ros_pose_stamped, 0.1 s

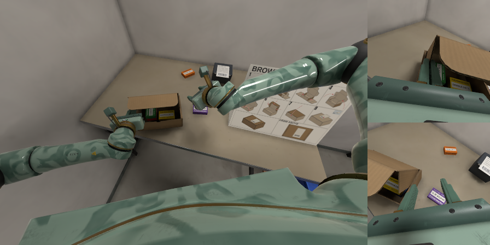R 503 -128 963, 76 19 -62, 45 -85 28, 54. L 502 153 914, 94 -3 -34, -1 -100 5, 2. Base. Camera 136 -12 1350, 51 -9 -85, -17 -98 0
right_pose: {position: {x: 0.5027, y: -0.1280, z: 0.9635}, orientation: {x: 0.859, y: 0.273, z: 0.433, w: 0.026}}
right_gripper: {position: 0.0536}
left_pose: {position: {x: 0.5015, y: 0.1531, z: 0.9144}, orientation: {x: 0.818, y: 0.007, z: 0.574, w: 0.023}}
left_gripper: {position: 0.0022}
base: {forward: 0.0000, left: 0.0000, turn_left: 0.000}

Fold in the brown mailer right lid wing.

right_pose: {position: {x: 0.5173, y: -0.1279, z: 0.9778}, orientation: {x: 0.854, y: 0.342, z: 0.390, w: 0.027}}
right_gripper: {position: 0.0556}
left_pose: {position: {x: 0.5017, y: 0.1534, z: 0.9130}, orientation: {x: 0.822, y: 0.008, z: 0.569, w: 0.023}}
left_gripper: {position: 0.0030}
